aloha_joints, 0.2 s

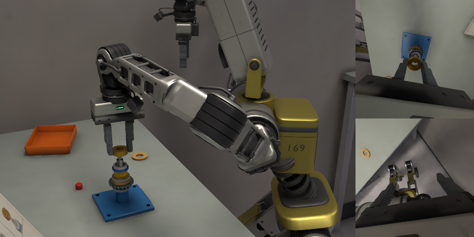R joints 1 136 47 109 -29 105 -132, 250 -220 230, 0 0 -100, 0 -100 0, 110. L joints 153 52 -126 103 128 -100 157, 368 273 149, 0 0 -100, 90 43 0, 35. Torso joints 221. Base. Camera 159 1212 607, 7 -92 -38, -100 -8 -1
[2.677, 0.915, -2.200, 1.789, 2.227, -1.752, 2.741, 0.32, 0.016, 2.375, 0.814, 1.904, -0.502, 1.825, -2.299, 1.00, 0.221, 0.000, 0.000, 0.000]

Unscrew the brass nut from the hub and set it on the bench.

[2.671, 0.875, -2.141, 1.794, 2.270, -1.766, 2.667, 0.00, 0.016, 2.374, 0.814, 1.904, -0.502, 1.825, -2.299, 1.00, 0.221, 0.000, 0.000, 0.000]
